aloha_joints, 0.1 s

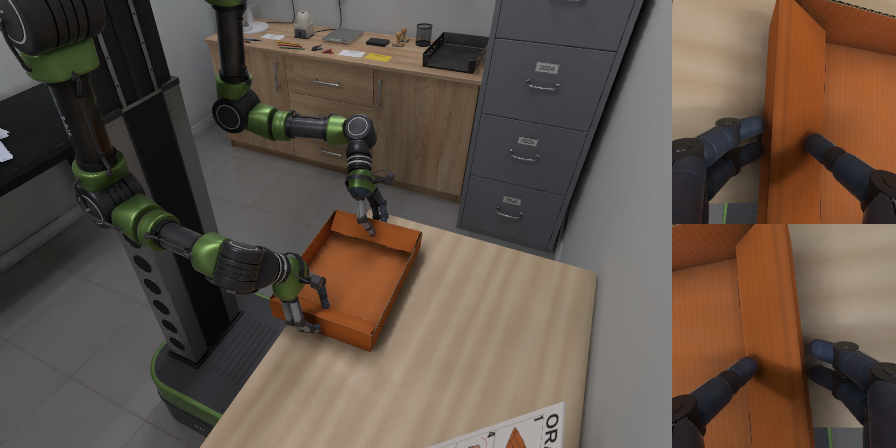R joints 7 -14 108 51 -80 72, 457 -156 842, 40 12 -91, 1 -99 -13, 41, tips 0 -30 146, 12 28 146, -12 27 147. L joints 8 -14 107 55 -80 71, 457 150 845, 41 -18 -89, 0 -98 20, 32, tips 0 26 144, 12 -23 147, -12 -23 146. Torso joints 683. Base. Camera 790 -667 1595, -37 67 -64, 89 45 -4
[0.137, -0.249, 1.867, 0.960, -1.391, 1.247, 0.25, 0.000, 0.026, 0.144, 0.012, -0.023, 0.147, -0.012, -0.023, 0.146, 0.115, -0.246, 1.878, 0.884, -1.388, 1.261, 0.32, 0.000, -0.030, 0.146, 0.012, 0.028, 0.146, -0.012, 0.027, 0.147, 0.683, 0.000, 0.000, 0.000]

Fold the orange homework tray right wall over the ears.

[0.084, -0.256, 1.876, 0.871, -1.346, 1.270, 0.26, 0.000, 0.027, 0.146, 0.012, -0.026, 0.147, -0.012, -0.025, 0.146, 0.114, -0.246, 1.874, 0.878, -1.387, 1.259, 0.21, 0.000, -0.026, 0.146, 0.012, 0.028, 0.146, -0.012, 0.028, 0.146, 0.682, 0.000, 0.000, 0.000]
